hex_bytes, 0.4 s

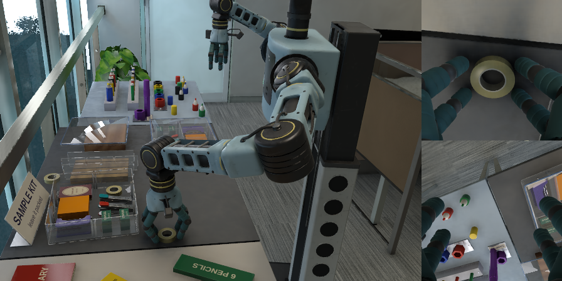R 45 390 1546, 0 100 0, -21 0 -98, 90, tips 19 -53 131, 19 53 131, -19 53 131, -19 -53 131. L -84 634 813, 6 100 2, -97 7 -23, 43, tips 18 29 131, 19 -29 131, -19 -29 131, -19 29 131. Base. Camera 1451, 2 42 91, 100 -4 0

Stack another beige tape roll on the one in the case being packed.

800800800800800800312800800800800800800800800800800800800800800800800800800BEF8007BE80080084E80080084F8008007CD7FF800800800
